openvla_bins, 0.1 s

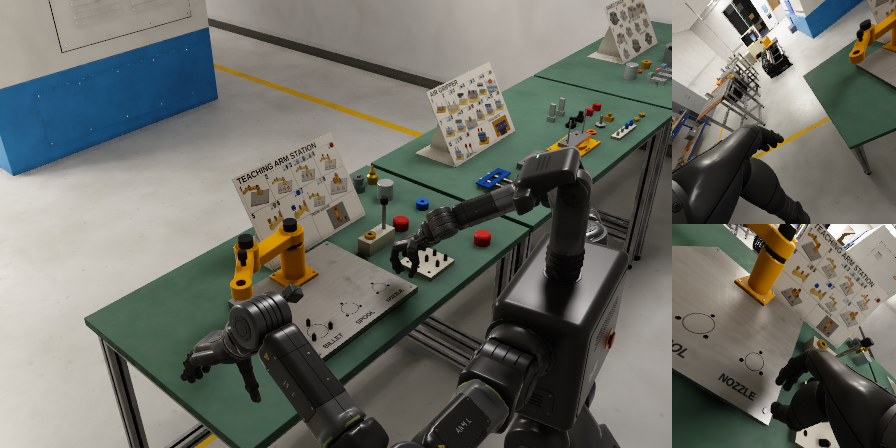R 196 133 1963, 3 84 54, -73 -35 59, 22, tips 15 28 125, 24 65 125, 7 65 125, -10 40 66, -21 39 60. L -182 268 1182, 3 84 53, 83 28 -49, 96, tips 15 12 123, 21 -106 124, 4 -106 125, -13 -107 122, -28 -104 102. Base. Camera 1234, -3 -85 -53

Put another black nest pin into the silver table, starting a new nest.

142 121 138 128 128 128 59 128 128 128 128 128 128 128 128 128 128 128 128 128 128 128 128 128 128 128 128 128 255 128 128 128 128 128 128 128 128 128 128 128 128 128 128 128 128 128 128
